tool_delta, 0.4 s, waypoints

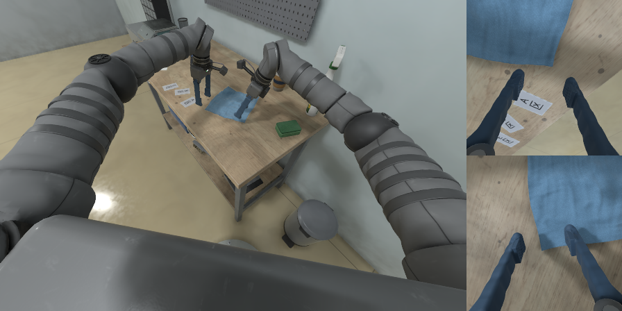R 38 450 569, -37 91 17, 42 0 91, 63. L -142 451 655, -12 99 5, -44 0 -90, 62. Camera 1416, 0 82 58, 100 0 0

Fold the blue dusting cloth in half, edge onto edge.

R497503505499500501500 L502497507500499499500
